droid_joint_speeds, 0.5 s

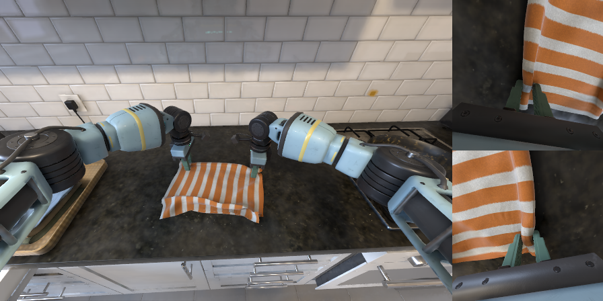R joints 94 19 -85 69 82 -86 -33, 562 -106 924, -3 4 -100, 99 -12 -4, 22. L joints 102 19 -100 59 95 -79 -58, 598 151 925, -3 -3 -100, -99 14 3, 21. Torso joints 482. Base. Head 0 42. Camera 142 0 1410, 74 0 -67, 0 -100 0

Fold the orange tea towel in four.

[0.01, 0.02, -0.01, 0.05, -0.08, 0.06, 0.05, 0.63, 0.01, 0.03, 0.00, 0.07, -0.07, 0.08, 0.05, 0.63, 0.000, 0.000, 0.000, 0.000, 0.00, 0.00]
